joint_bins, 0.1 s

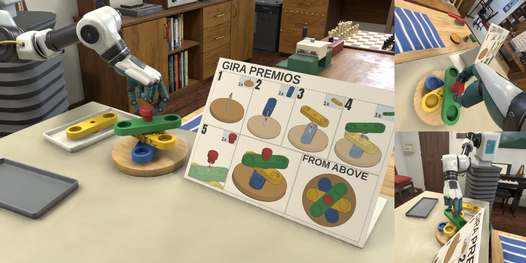R joints 39 22 72 24 -75 -11, 615 -396 141, -1 -1 -100, 100 7 -1, 29, tips 15 24 124, 24 68 125, 6 69 124, -10 41 57, -21 41 52. Torso joints 378. Base. Camera 885 -1313 544, -14 89 -44, 99 15 0

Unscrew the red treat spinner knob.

140 131 109 146 120 90 38 128 128 128 128 128 128 128 128 128 128 128 128 128 128 128 128 128 128 128
